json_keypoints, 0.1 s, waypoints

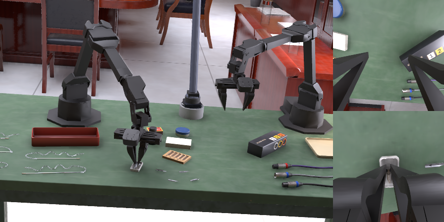R 471 -253 18, 3 1 -100, 31 95 2, 6. L 290 98 150, -3 3 -100, -3 100 3, 66. Camera 2090 -406 828, -92 13 -36, 11 99 8
{"right": {"points": [466.8, -255.2, 137.5, 466.8, -266.0, 17.2, 475.0, -241.0, 17.9]}, "left": {"points": [293.4, 94.8, 270.1, 288.4, 141.0, 151.3, 290.8, 55.0, 149.0]}}

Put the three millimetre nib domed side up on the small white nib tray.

{"right": {"points": [466.1, -255.3, 137.3, 466.9, -265.1, 17.1, 474.7, -241.4, 17.8]}, "left": {"points": [292.3, 95.2, 269.0, 288.4, 140.3, 149.8, 290.4, 54.3, 148.3]}}
